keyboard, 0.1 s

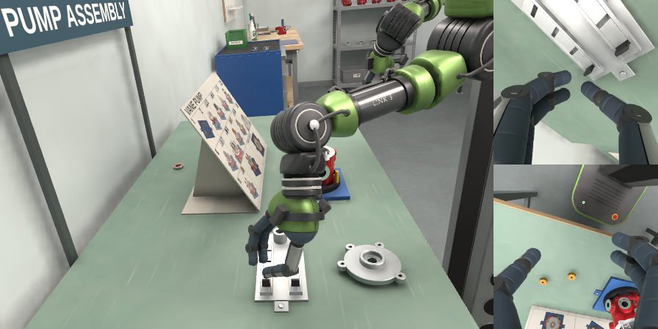R 366 319 1078, 0 100 0, 31 0 -95, 82, tips 0 -51 145, 12 49 146, -12 49 146. L -6 409 493, -46 88 11, 46 35 -81, 11, tips 0 15 145, 12 -14 147, -12 -13 146. Base. Camera 1319, -4 41 91, 100 9 0

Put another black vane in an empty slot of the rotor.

L> x1
